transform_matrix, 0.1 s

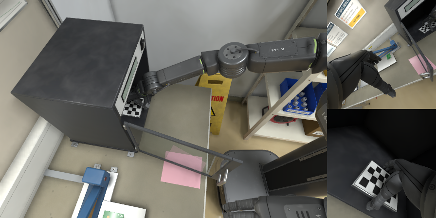R 746 -248 25, 2 3 -100, 98 -19 2, 81, tips 13 -17 100, 18 95 100, 3 96 102, -10 96 99, -24 94 82. L 435 174 373, 0 0 -100, -100 0 0, 81, tips 13 10 103, 18 -89 104, 3 -89 105, -11 -90 102, -24 -88 86. Camera 588 178 728, 2 -50 -86, -100 0 -2
right matrix: 0.194 0.981 0.023 0.746 0.980 -0.195 0.031 -0.248 0.035 0.017 -0.999 0.025; gripper: 0.081; thumb: 0.013 -0.017 0.100; index: 0.018 0.095 0.100; middle: 0.003 0.096 0.102; ring: -0.010 0.096 0.099; little: -0.024 0.094 0.082
left matrix: 0.002 -1.000 -0.002 0.435 -1.000 -0.002 -0.001 0.174 0.001 0.002 -1.000 0.373; gripper: 0.081; thumb: 0.013 0.010 0.103; index: 0.018 -0.089 0.104; middle: 0.003 -0.089 0.105; ring: -0.011 -0.090 0.102; little: -0.024 -0.088 0.086

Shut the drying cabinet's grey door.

right matrix: 0.194 0.981 0.023 0.745 0.980 -0.195 0.031 -0.248 0.035 0.017 -0.999 0.031; thumb: 0.013 -0.017 0.099; index: 0.018 0.096 0.100; middle: 0.004 0.096 0.102; ring: -0.010 0.097 0.098; little: -0.024 0.095 0.081
left matrix: 0.002 -1.000 0.000 0.435 -1.000 -0.002 0.000 0.174 0.000 0.000 -1.000 0.373
